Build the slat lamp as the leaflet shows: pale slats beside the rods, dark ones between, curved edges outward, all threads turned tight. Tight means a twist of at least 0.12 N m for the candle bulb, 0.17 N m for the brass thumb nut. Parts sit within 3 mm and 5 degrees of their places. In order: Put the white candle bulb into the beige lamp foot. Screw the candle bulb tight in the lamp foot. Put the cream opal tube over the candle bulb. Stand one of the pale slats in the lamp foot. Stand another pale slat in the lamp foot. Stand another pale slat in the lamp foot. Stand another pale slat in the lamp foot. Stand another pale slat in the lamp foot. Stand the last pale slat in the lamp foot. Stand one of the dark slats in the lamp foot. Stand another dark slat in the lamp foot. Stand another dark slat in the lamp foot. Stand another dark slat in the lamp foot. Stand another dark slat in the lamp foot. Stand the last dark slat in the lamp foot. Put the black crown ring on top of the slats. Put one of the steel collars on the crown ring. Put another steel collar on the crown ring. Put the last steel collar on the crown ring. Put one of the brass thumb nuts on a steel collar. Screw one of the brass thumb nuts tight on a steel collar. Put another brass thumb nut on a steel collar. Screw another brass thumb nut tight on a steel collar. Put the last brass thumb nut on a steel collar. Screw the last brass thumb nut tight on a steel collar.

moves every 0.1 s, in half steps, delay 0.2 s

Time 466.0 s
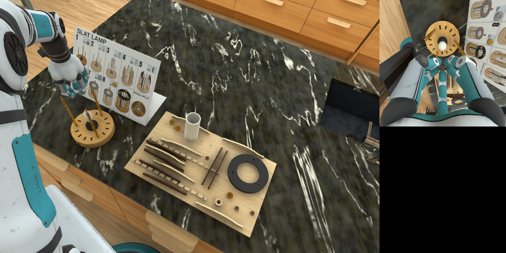C557 R409674397500600500600500508019t500482647i516495647m510514646r490514646l484495647e433561310

Rt500488504i517494506m508510504r493510504l483494506
Rt500464507i541487507m522530507r478530507l459487507
Rt500442504i577475494m533545503r471541505l423475494
Rt500445498i579475480m535548497r469543500l421475480
Rt500462493m525535493r475535493
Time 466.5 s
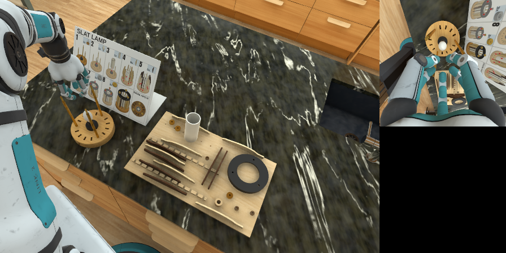C557 R409674397500600500600500508043t500470651i531490652m517523650r483523650l469490652e433561310

Rt500479494i526492484m514519494r484522493l473491483
Ri510497492l489496491
Ri505498495l494498495
Ri504498496
R507500496t500504500m499499500r501499500
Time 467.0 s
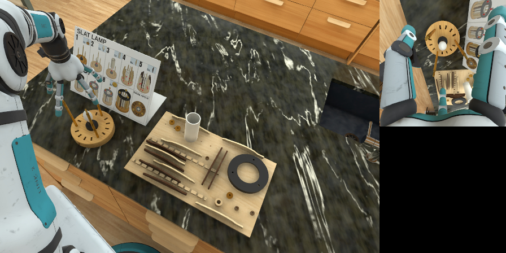C557 R409674397500600500600500508158t500409647i609465632m552572647r448572647l390464632e433561310

R538504495500508500500t500508500m497496500r503496500
R573510495500518500500t500510500m495493500r505493500
R602516494500528500500t500510500m494492500r506492500
R614518492500534500500t500509500m494491500r506491500
R617520493500540500500t500507500m494491500r506491500
